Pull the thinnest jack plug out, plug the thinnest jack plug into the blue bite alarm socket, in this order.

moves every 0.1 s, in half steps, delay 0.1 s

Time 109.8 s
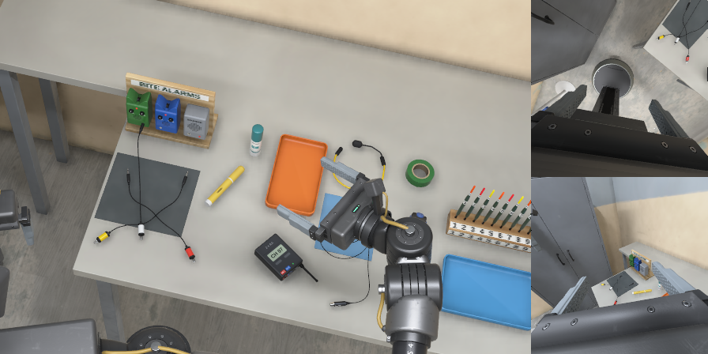C559 R545822442426524563563494577110e577816331 L419830413500600500599500516110e356755402

hold
R498502506
R494506514500502500495
R489512530498506500500
R483520548496510498494
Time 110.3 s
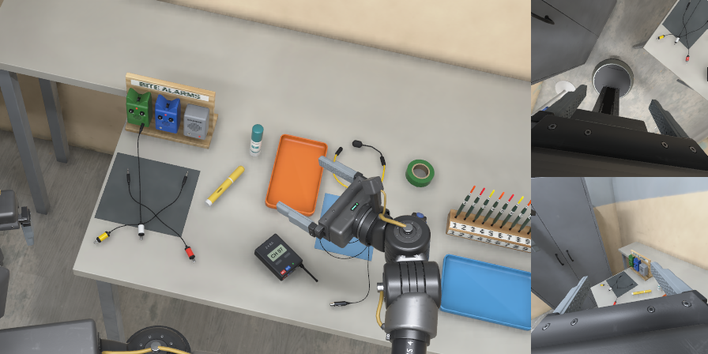C559 R544823445427524564565494576105e578816333 L419830413500600500599500516110e356755402

R472532567494514498500
R462540583490518498494
R452546589488522498500
R446548589486524496493
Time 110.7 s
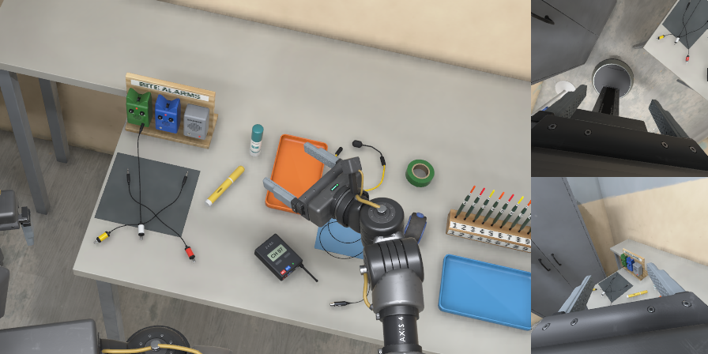C559 R537831460435529570573498568093e581816345 L419830413500600500599500516110e356755402

R440552586484526496500
R436550582482526498493
R432552576482526498500
R428552570482526498492
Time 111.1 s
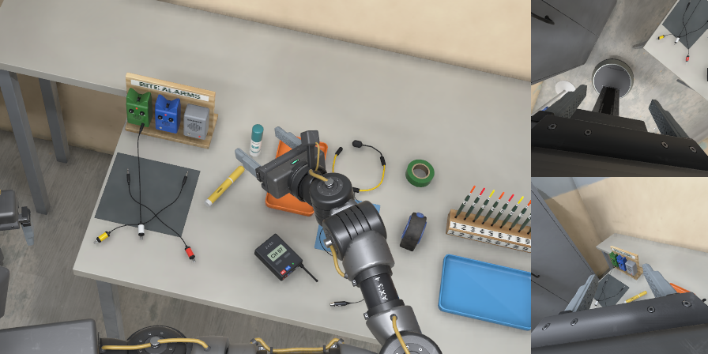C559 R524842477448539576584505554079e583819366 L419830413500600500599500516110e356755402

R424554564482526500500
R420554558482526502493
R415556554484528502500
R415556550486528502491e448544637
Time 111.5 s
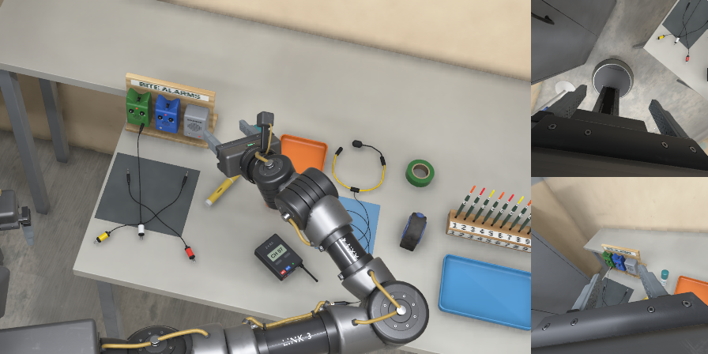C559 R510852488460547578591511540064e580827385 L419830413500600500599500516110e356755402

R413556546490528502500
R413556542492526502492
R413560536496526502500
R415562536502528502490
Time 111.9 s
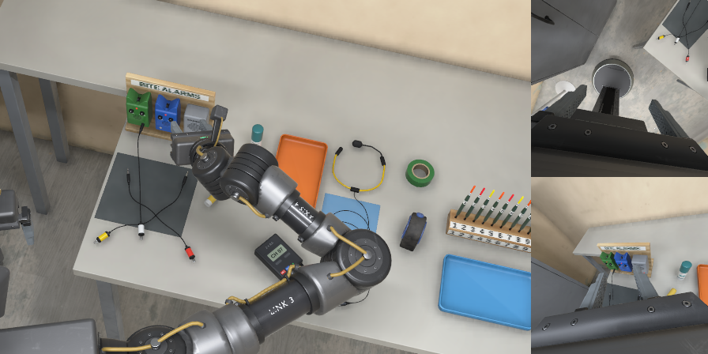C559 R493863498474552581597515521047e569836412 L419830413500600500599500516110e356755402

R419566534508530500500
R421570532514530498491
R433564528518526496500
R453550521520520493500e441540536
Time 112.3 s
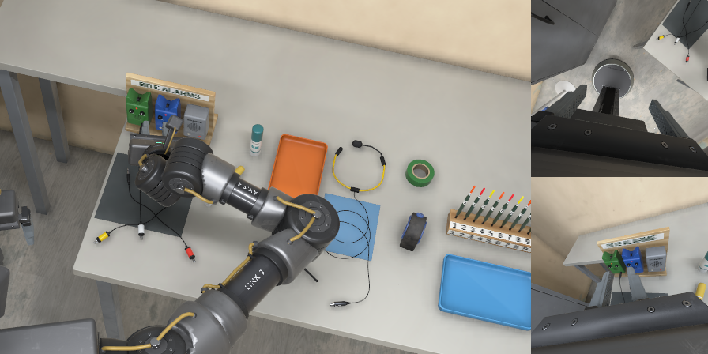C559 R476877505491547588599514503028e549846433 L419830413500600500599500516110e356755402

R468542517518516494500e465500525
R476538513518514494500e467456531
R482536512518514492500e451432545
R490534514518514490500e435434548
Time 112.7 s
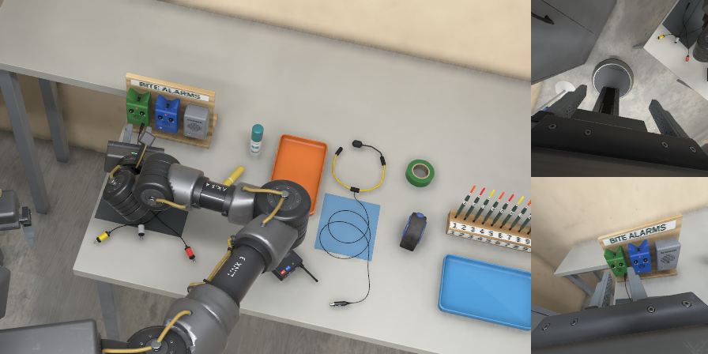C559 R470886508503535594599510493028e539847440 L419830413500600500599500516110e356756402

R490532514518514490500e427456544
R494534514518512488500e427484536
R498532512518512490500e433502526
R500526510514510490500
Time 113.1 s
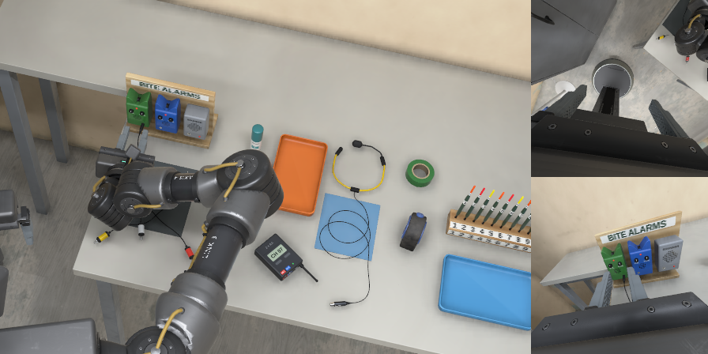C559 R468892512514522597599503485028e525837449 L419830413500600500599500516110e356755402

R502520508510508492500
R502514504506504494500
R502506502504502498500
hold
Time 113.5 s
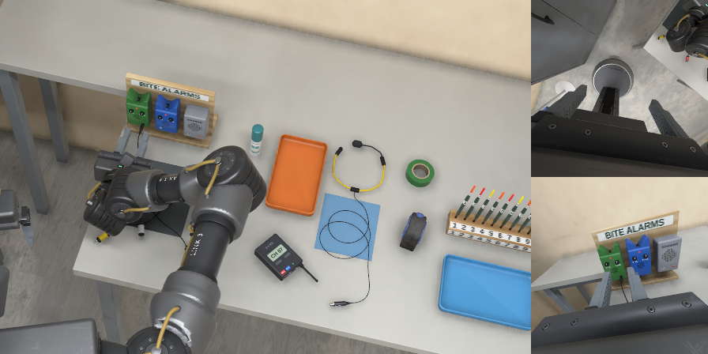C559 R468896513520514597598500480028e516839452 L419830413500600500599500516110e356755402

hold
R500508504
R500516510500500500496
R500524518
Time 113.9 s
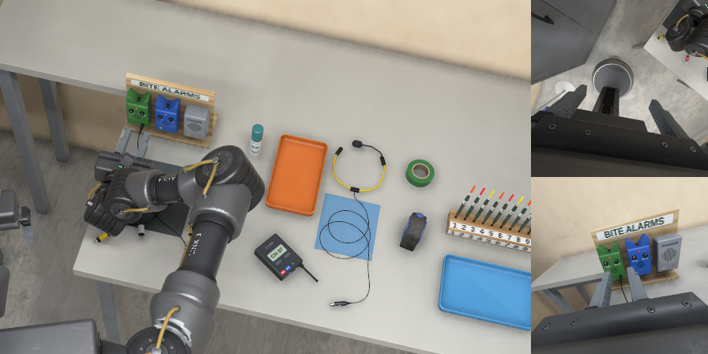C559 R469897514520514597598500480027e514839452 L419830413500600500599500516110e356755402

R501530524500502500495
R501534526
R501534526
R503528524
